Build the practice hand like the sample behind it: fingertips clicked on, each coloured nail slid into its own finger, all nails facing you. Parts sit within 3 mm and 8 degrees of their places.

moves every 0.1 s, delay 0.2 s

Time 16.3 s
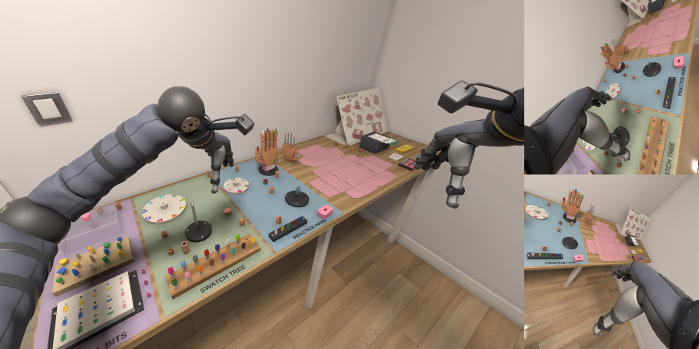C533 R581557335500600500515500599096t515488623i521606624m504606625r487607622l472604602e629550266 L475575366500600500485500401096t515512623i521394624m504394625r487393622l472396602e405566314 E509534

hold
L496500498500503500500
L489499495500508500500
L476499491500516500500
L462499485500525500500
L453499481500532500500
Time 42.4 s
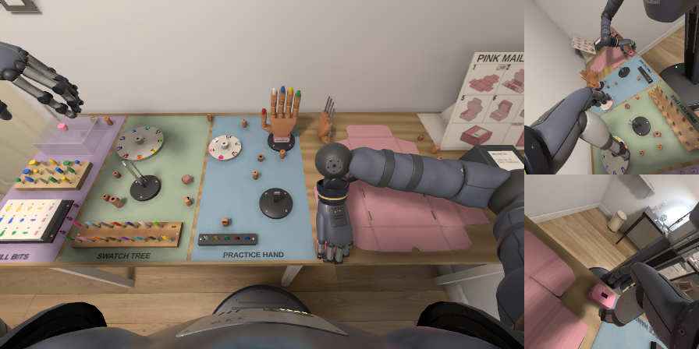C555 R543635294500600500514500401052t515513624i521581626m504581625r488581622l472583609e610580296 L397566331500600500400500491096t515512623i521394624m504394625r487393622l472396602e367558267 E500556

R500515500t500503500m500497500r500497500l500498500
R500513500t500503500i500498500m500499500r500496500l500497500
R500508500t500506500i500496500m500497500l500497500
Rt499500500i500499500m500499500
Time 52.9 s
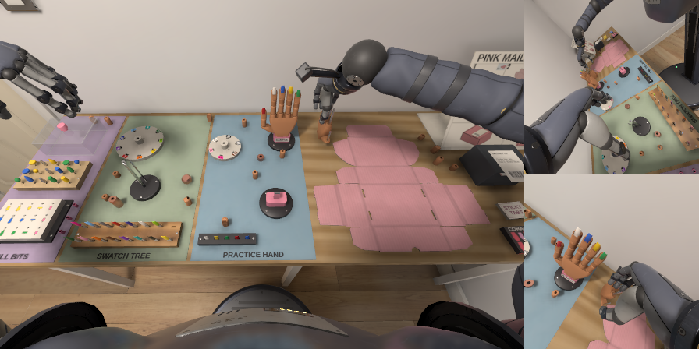C555 R541601374500600500503500600045t515516624i521577626m504577626r487577622l473579610e609553304 L397566331500600500400500491096t515512623i521394624m504394625r487393622l472396602e367559267 E500556

R510498517500536499500
R510497517500536499500
R510497517500536500500
R510498517500535500500
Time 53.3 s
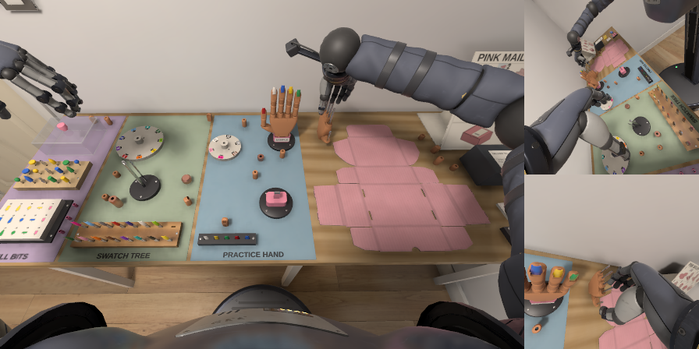C555 R546600383500600500560500580045t515516624i521577626m504577626r487577622l473579610e595552313 L397565331500600500400500491096t515512623i521394624m504394625r487393622l472396602e367558267 E500556

R511498517500535499500e463498515
R512498519500535499500e459497514
R512498520501534500500e456497513
R511500517500530500500e455498510
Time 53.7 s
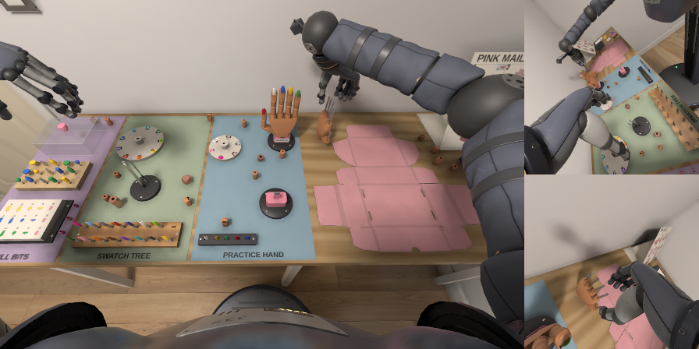C555 R551600391500600500592500538045t515516624i521577626m504577626r487577622l473579610e579553319 L397567331500600500400500491096t515512623i521394624m504394625r487393622l472396602e367558266 E500556

R509500514500523500500e459498506
R506502509501514500500e470500505
R504507503501506499500e487502502
R503508500
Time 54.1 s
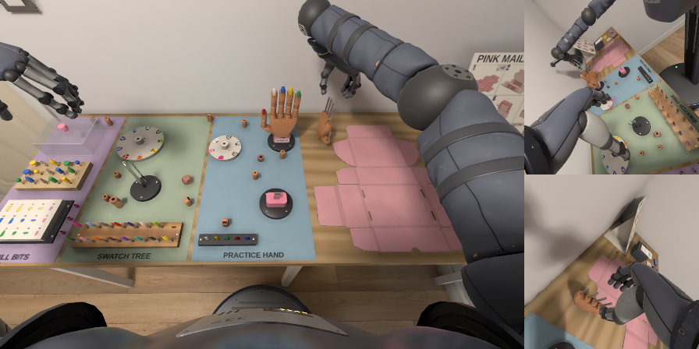C555 R554600397499600500600501506045t515516624i521577626m504577626r487577622l473579610e565552322 L397567331500600500400500491096t515512623i521394624m504394625r487393622l472396602e367559266 E500556

R502505500500500500500
R501503500
hold
hold
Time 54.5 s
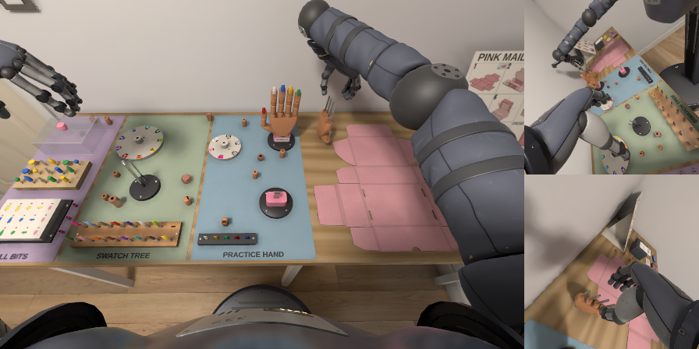C555 R555601397500600500600500503045t515516624i521577626m504577626r487577622l473579610e562552322 L397565331500600500400500491096t515512623i521394624m504394625r487393622l472396602e367558267 E500556

R500500500
hold
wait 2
R500506500
R499513500
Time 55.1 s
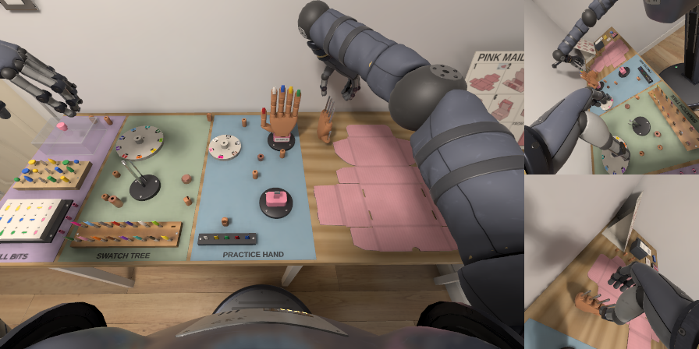C555 R555602397500600500600500503045t515516624i521577626m504577626r487577622l473579610e562552322 L397565331500600500400500491096t515512623i521394624m504394625r487393622l472396602e367558267 E500556

R499522500
R499530500
R499534500500499500500
R500534500
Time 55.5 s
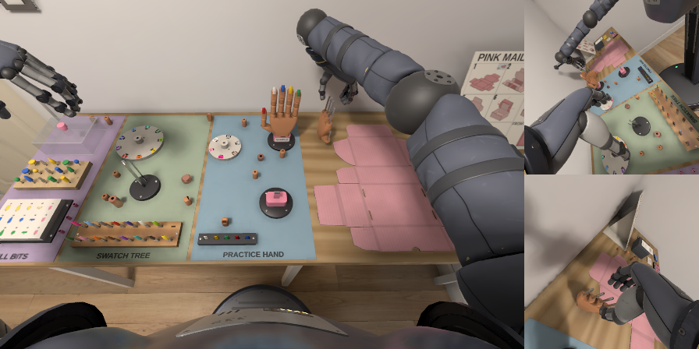C555 R555607397500600500600500503045t515516624i521577626m504577626r487577622l473579610e561555322 L397565331500600500400500491096t515512623i521394624m504394625r487393622l472396602e367558267 E500556

R500530500
R500526500t500505500i500495500m500495500r500495500l500497500
R500517500t500504500i500498500m500498500l500495500
R500509500t500509499i500495499m500497499r500494500l500493500
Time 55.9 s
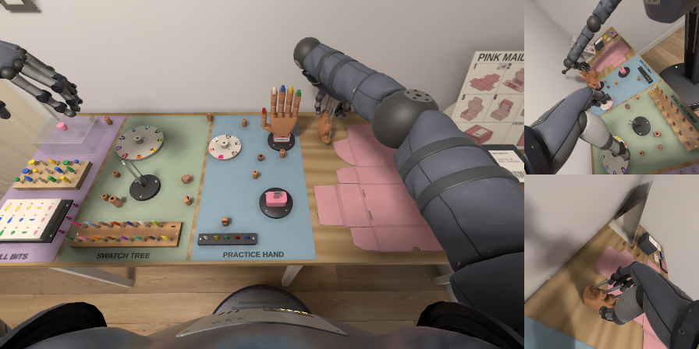C555 R554621397500600500600500504045t515516624i521577626m504577626r487577622l473579610e558562321 L397565331500600500400500491096t515512623i521394624m504394625r487393622l472396602e367558267 E500556

R500505499t500505500i500495500m500495500r500496500l500496500
R500503499t500501500i500498500m500498500l500497500
R501501500t500504500i500497500m500498500
Rt500501500m500498500
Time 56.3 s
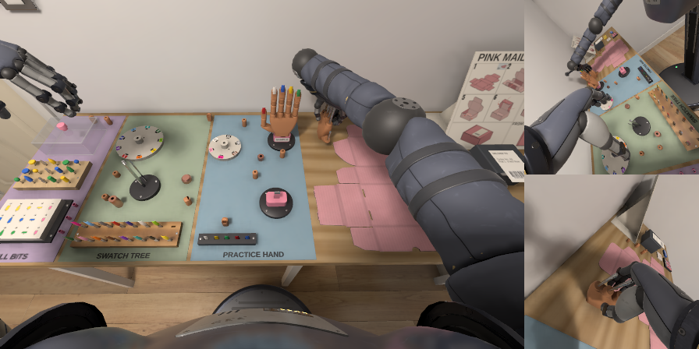C555 R554627397500600500600500504033t515524624i521571625m504573625r487571622l473573610e556565321 L397565331500600500400500491096t515512623i521394624m504394625r487393622l472396602e367558267 E500556

Rt500505499i500497499m500498499
Rt500502500i500497500m500497500r500496500l500497500
Rt500503500i500497500m500495500r500494500l500495500
R500500500t500502501i500497501r500494500
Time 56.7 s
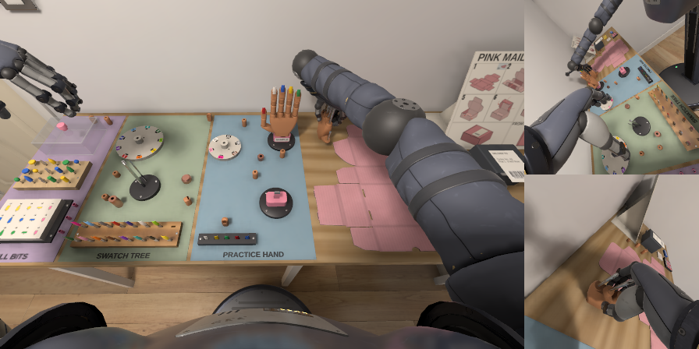C555 R555627397500600500600500504028t515526624i521568625m504570625r487570622l473571610e556565321 L397565331500600500400500491096t515512623i521394624m504394625r487393622l472396602e367558267 E500556

Rt500503500i500502500m500495500l500495500
Rt499500500i500501500m499500500r500496500l500496500
Rt500506498i500497499m500499499
Rt501512496i500492498m500497498
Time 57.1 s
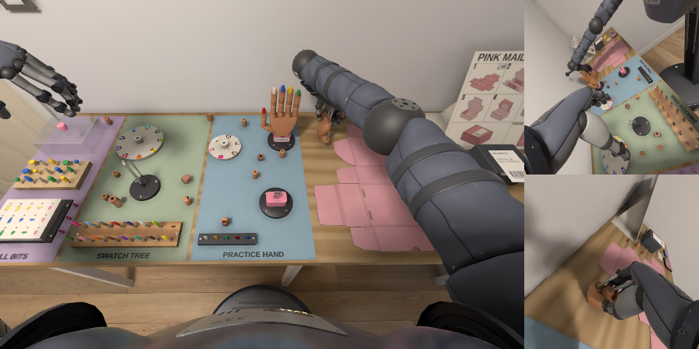C555 R555627397500600500600500504022t515528625i521566626m504565625r487564622l473566610e556565321 L397565331500600500400500491096t515512623i521394624m504394625r487393622l472396602e367558267 E500556

Rt501516495i499491498m500496498r501497499
hold
Ri499491498m500496499r501496498l500499500
hold
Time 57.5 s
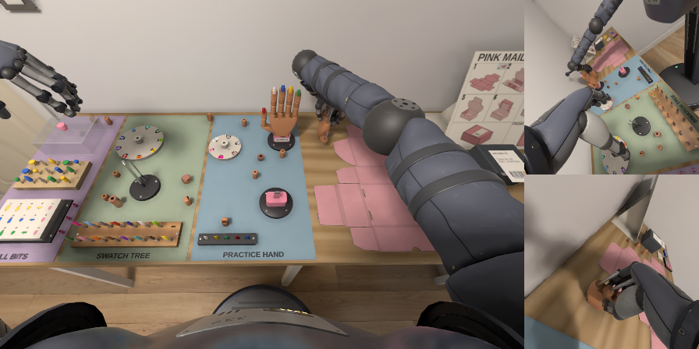C555 R555627397500600500600500504019t516531624i521566625m504564625r487562622l472563610e555565321 L397565331500600500400500491096t515512623i521394624m504394625r487393622l472396602e367558267 E500556

Rr500497499
hold
R500498500
R500492500
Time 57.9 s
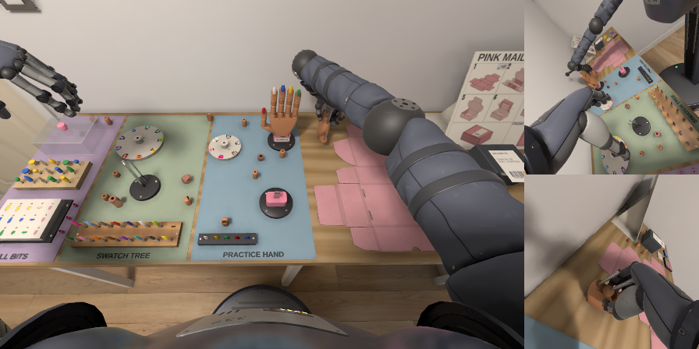C555 R555627397500600500600500504019t516531624i520565625m504564625r488561622l472562610e556565321 L397565331500600500400500491096t515512623i521394624m504394625r487393622l472396602e367558267 E500556

R500484500
R500471499
R499461498500497500500e519479502
R496465493500489500500
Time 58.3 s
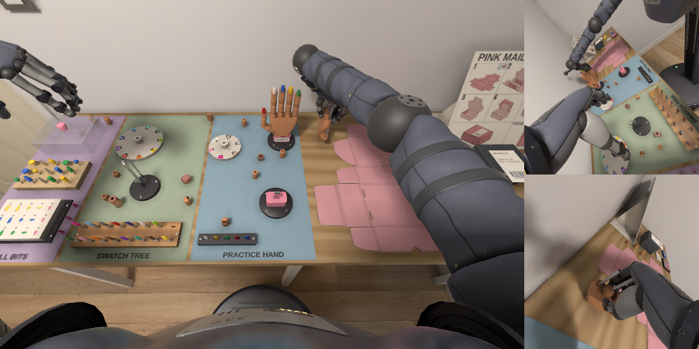C555 R554623397500600500600500504019t516531624i520565625m504564625r487561622l472562610e557564321 L397565331500600500400500491096t515512623i521394624m504394625r487393622l472396602e367558267 E500556

R493476487500481500500
R491486483500473500500
R489492482500467500500
R488497480499464500500e541496488
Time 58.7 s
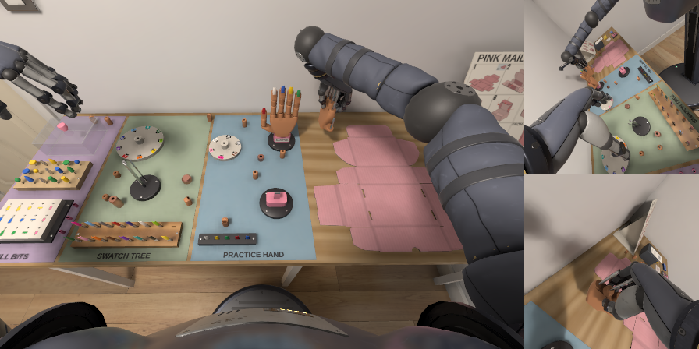C555 R552610394500600500597500524019t516531624i520565625m504564625r487561622l472562610e571558321 L397566331500600500400500491096t515512623i521394624m504394625r487393622l472396602e367558267 E500556

R488498480499464500500e537495487
R488498481500464500500t499514496e534496486
R488498482500464501500e533497484
R489498483499464501500e531497483
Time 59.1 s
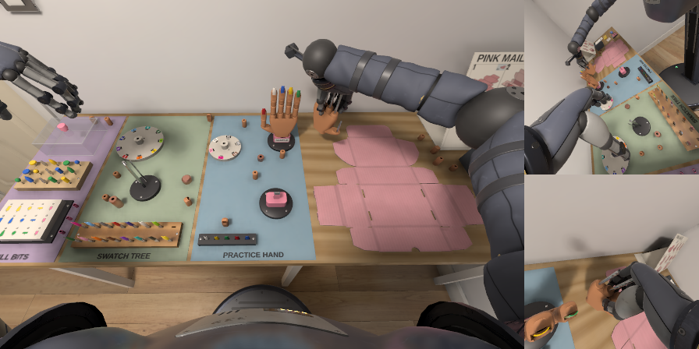C555 R547609385501600500571499570019t516531624i520565625m504564625r487561622l472562610e589556316 L397566331500600500400500491096t515512623i521394624m504394625r487393622l472396602e367558267 E500556

R490498483499464500500e528497483
R490499483500464500500
R489498483500465501500
R489498483500465501500
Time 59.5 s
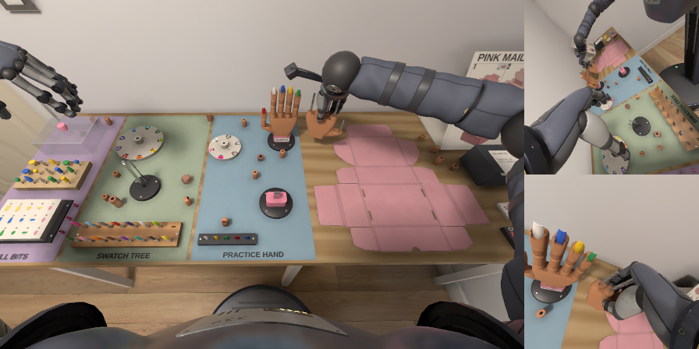C555 R543608378501600500524500597019t515530624i520565625m504564625r487561622l472562610e602555309 L397566331500600500400500491096t515512623i521394624m504394625r487393622l472396602e367558267 E500556

R489498482500464500500
R489499481500464500500e515497487
R488498480499464500500e510495491
R488498480499464500500e509497492
